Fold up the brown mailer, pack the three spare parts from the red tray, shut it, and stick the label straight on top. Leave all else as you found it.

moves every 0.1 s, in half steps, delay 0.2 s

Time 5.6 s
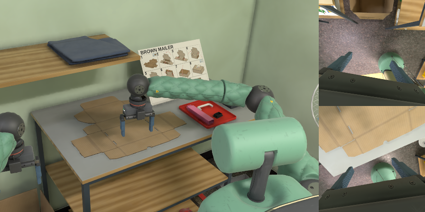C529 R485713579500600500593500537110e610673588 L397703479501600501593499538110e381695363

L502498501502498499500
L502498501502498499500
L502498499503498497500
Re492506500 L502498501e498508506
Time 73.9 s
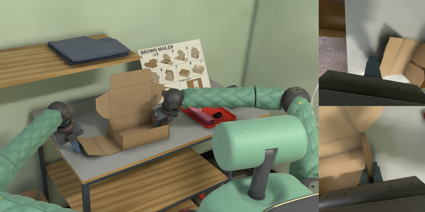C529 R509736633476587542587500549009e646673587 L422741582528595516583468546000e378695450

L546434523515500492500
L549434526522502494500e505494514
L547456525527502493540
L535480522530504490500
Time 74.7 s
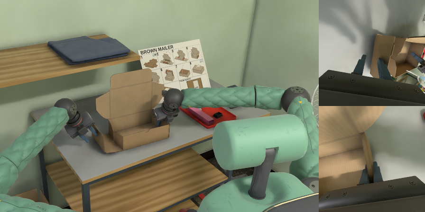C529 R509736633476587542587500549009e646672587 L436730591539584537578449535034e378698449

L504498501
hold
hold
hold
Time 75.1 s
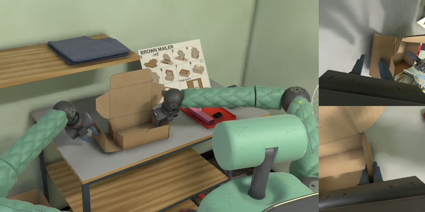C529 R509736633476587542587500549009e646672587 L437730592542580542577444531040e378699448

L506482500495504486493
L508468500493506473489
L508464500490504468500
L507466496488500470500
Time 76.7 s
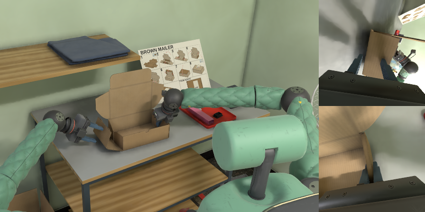C529 R509736633476587542587500550009e646672587 L444728594575551543545414524063e379711447

L547480532512498524500e510472546
L538478527507496535500e508456546
L525482515503496528500e508468538
Le506488522
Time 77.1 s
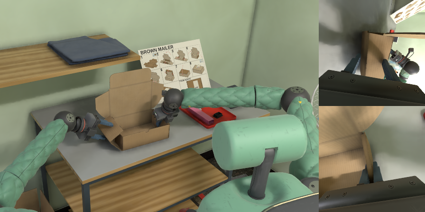C529 R509736634476587542587500549009e646672587 L452727601573548548548413514062e381714452

hold
hold
hold
hold
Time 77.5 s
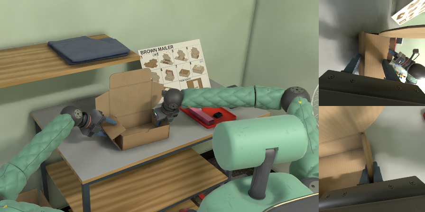C529 R509736633476587542587500549009e646672587 L455725603566556550558420514062e381708455

L522496512505496520494
L535494524508492539492
L541496526505488551500
L534500518498484551497
L529502500489484547500
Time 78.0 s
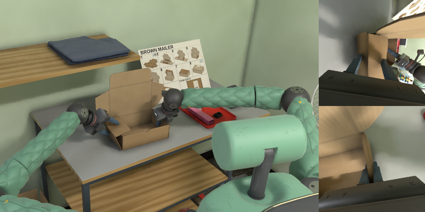C529 R509736634476587542587500549009e646672586 L458725606556563554568428514055e382703459

L521508485483484539500
L514516487484484535500e527456553
L507522498487484534494
L501526502487484532500
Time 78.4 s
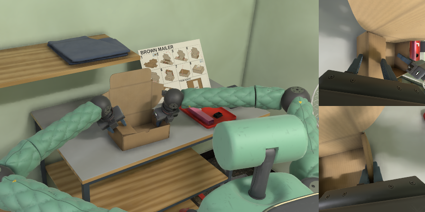C529 R509736633476587542587500550009e646672587 L464726606525581554586456526052e386691468

L503528505486486529500
L501530504487486532500
R501498498499500502510 L500528506489484532500
R501498498499500502508 L500528506492486529500
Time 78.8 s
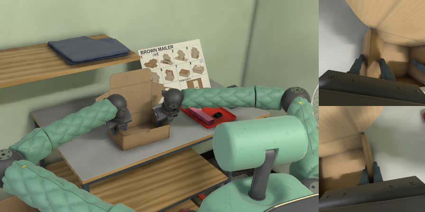C529 R509736633476587542587500550009e646673586 L464730606498588547589480540047e391683478

L497526503496488524494
L483518493e510500515
L473506484
L479496486
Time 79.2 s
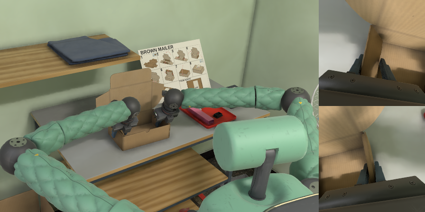C529 R509736634476587542587500550017e646673587 L463736608474588541586502550047e397679488

L492498492
hold
hold
hold
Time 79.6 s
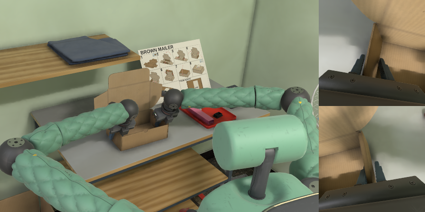C529 R509736633475587542587501550018e646673587 L460737606473587540586503551041e396679485

hold
R504496501501502498506 L497496495500500500460
hold
hold
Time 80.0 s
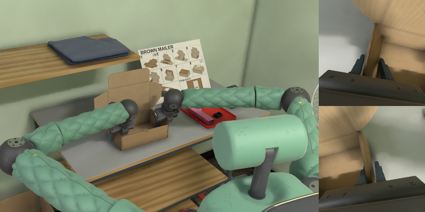C529 R509736633475587542587501550018e646673587 L460737606473588540586503551041e396679485

hold
hold
hold
hold
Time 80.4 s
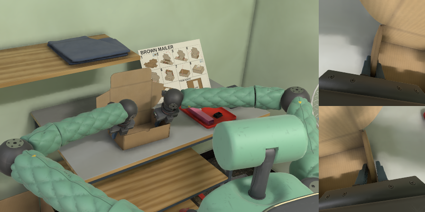C529 R509736633476587542587500549024e646672587 L459737606474588541586502551008e395679484

hold
hold
R502496499
L501498498
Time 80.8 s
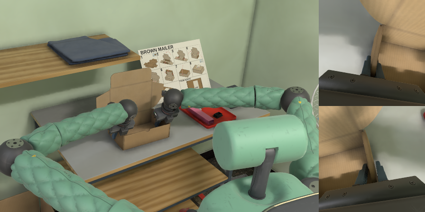C529 R509736633476588542587500549024e646672587 L459737606474588541586502551008e395679484

hold
R501496498
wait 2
R503506503500498500500 L501508498
R504514507500496500500 L501520498499498504508
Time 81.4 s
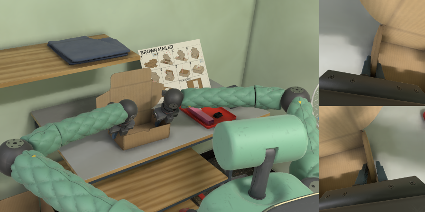C529 R509736634476587542587500549024e646672587 L459737606474588541586502551008e395679484

R504522507 L498526499
R501522502 L500536500
R500522500 L498546499
R500526500 L498550499
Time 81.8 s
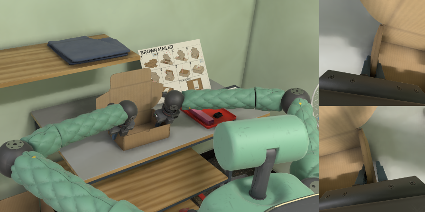C529 R510739635476587542586500551024e646674587 L460738606474587541586501551010e395680484

R499526502 L498548501
L498544501504498507510
R501524504
R501524504505500504500 L497540503
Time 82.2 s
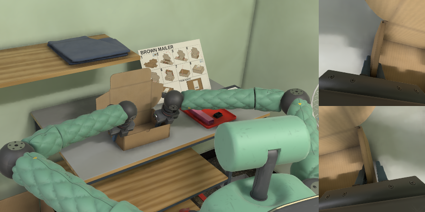C529 R510739634476588540586500551024e645675587 L460740605476589539586501552010e396682485

hold
hold
L496538505508500508491
hold
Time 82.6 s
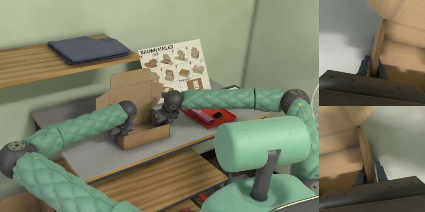C529 R510740634476589539586500551024e645675587 L460740605476590537586502552020e396682486

hold
hold
hold
hold
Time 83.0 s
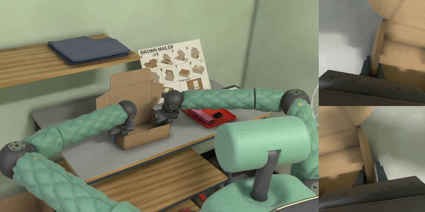C529 R510740634476589539586500551024e645675587 L460740605476590536586502551011e396682486

hold
L496538505510498509513
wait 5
R501508504505500504512 L496518505510500509516e501502502
R501482504 L498484508511502505500e497492495
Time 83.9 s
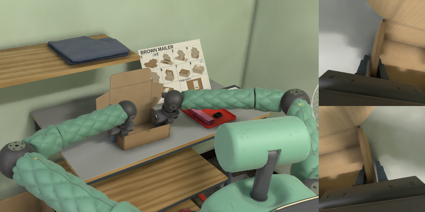C529 R510740634476589539586500551024e645675587 L460740605477590537586501551024e396682486

R501470504 L498468506513502504500e496490493
R500472500 L500470500
R502480492
R502490492504500501500
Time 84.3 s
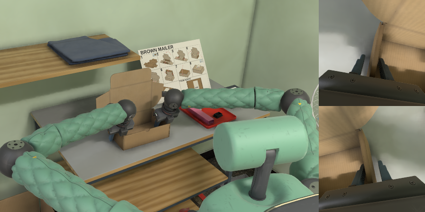C529 R510738636476588540586501551036e646674587 L460739607477589539586500550040e395680485

hold
hold
hold
hold
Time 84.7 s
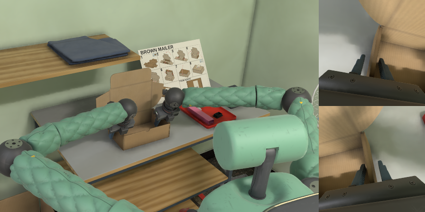C529 R510735635475587542586500551036e647673586 L460736606476587542586500550040e395679484

hold
R508460486 L508460488
R515424475 L515424477
R523404471 L515404467e502464494
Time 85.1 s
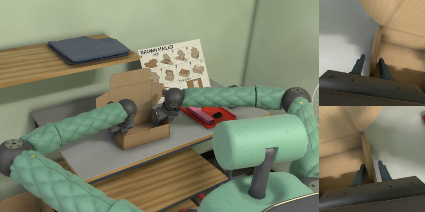C529 R510736635475587542586500551036e647673586 L460736606475587542586500550040e395679484

R531416477498500499518 L510416465499496496492e497472489
R555446503486498490500 L496444470499484475500e487496478
R579478530474496482524 L480476476498472454490
R588500549470496481500 L471492477499466444500
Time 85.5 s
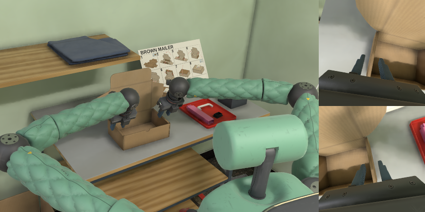C529 R514719630475587542586500551036e652665584 L462719600476587542586499551034e394671480

R584506555473498484500e513512499 L473490478500464442491
R581510560478498488500e506514502 L474486480501464442500
R577512565484498489500e499516504 L475484485501464442500
R574518568484498489500 L477486494502464440500
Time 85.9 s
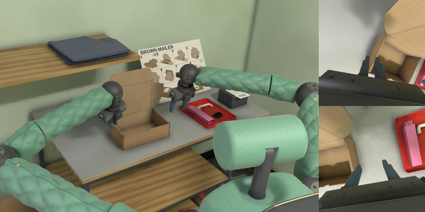C529 R529717638484595525585500553060e658665582 L458715596497592539569474567015e387678469

R573518568484498489500 L481486503501464442496
R574520570484498489500 L479488509500464442500
R572520570486498490500 L480486513500464442500e488542470
R561534558488500490500 L479484515501466442500e490540470
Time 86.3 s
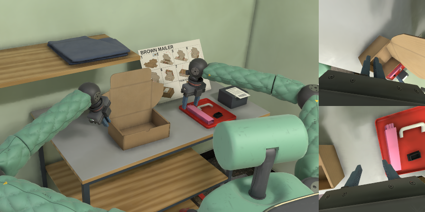C529 R547720654493599510584500555060e660668582 L452712594529585544527449582011e381687458

R548546542491500493500 L477480514501466442500e492542475
R528534524495500495500 L475484514501464442500e493544473
L475482516501464442497
L475482516501464442500
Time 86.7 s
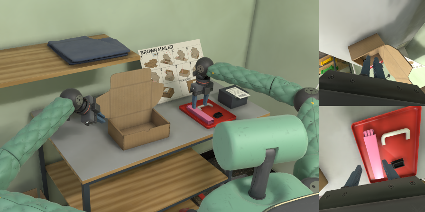C529 R560728667499600500583501555060e658672584 L447709597550568554481447583011e378694450

L473482515501464442500
L475480516501464442495
L472482517501464442500
L468482518501464442500e498524483
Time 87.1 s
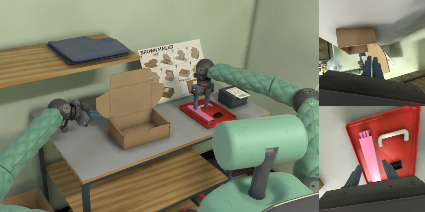C529 R561729668500600500583500555060e657672584 L441706601557544569440465572005e377702442

L471482515502466447500e499512489
L483486508503480468500e501508498
L496494501501492488500e502508507
hold
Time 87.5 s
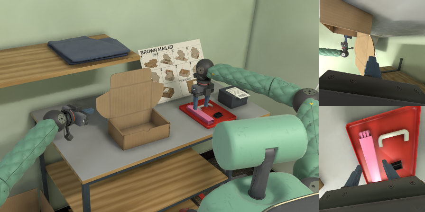C529 R561730668500600500583500555060e657672584 L435703604552523582417492555000e376705436

hold
hold
hold
L504496499
L506496500
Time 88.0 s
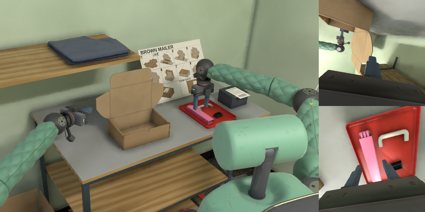C529 R561730668500600500583500555060e657672584 L433702605548517586413501549000e375705435

hold
hold
hold
R502522499500500500503
R504546499
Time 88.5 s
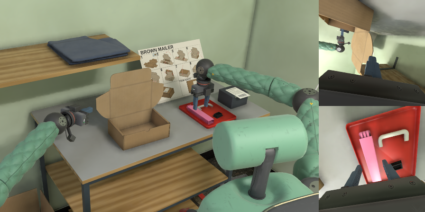C529 R561730668500600500583500555060e657672584 L434702605548517586413500549000e376705436

R504550499
R502530499
R501514498
hold
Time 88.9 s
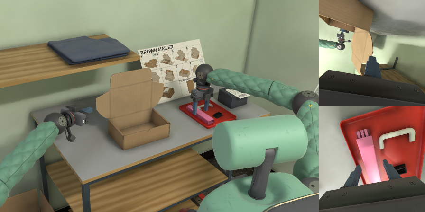C529 R562736668500600500583500555063e657676584 L434702605548517586413500549000e376705436

hold
R502496499499500502494
hold
hold
